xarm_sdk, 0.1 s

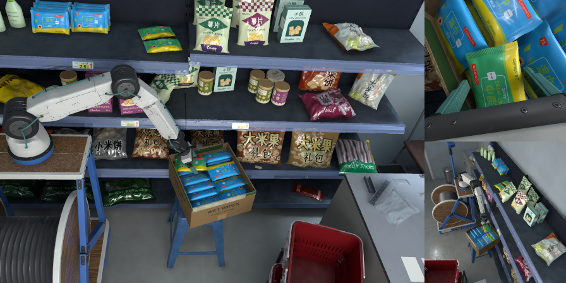R 396 -755 171, 8 -47 -88, -100 -4 -7, 103. Camera -932 -616 1656, 70 -12 -70, -7 -99 9
arm.set_servo_cartesian([395.9, -755.2, 170.5, -175.4, -28.4, -90.1])
arm.set_gripper_position(797)

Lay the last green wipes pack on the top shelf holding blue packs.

arm.set_servo_cartesian([396.0, -755.5, 161.5, -175.4, -28.3, -90.1])
